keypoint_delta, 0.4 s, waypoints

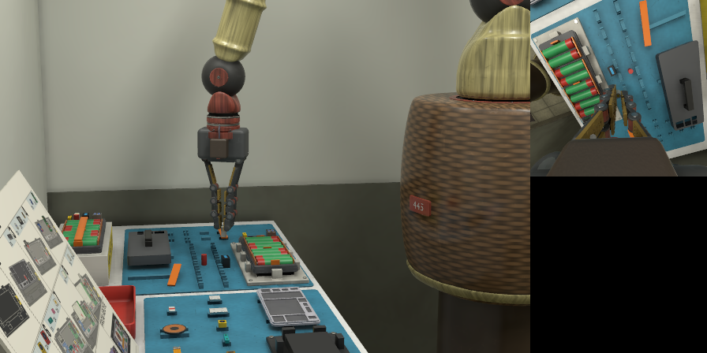R -81 364 1489, -1 100 -1, -99 -1 16, 8. Base. Camera 1270, 0 18 98, 100 0 0

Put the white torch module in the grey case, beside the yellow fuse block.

R546503565497500515508501489 B500500500
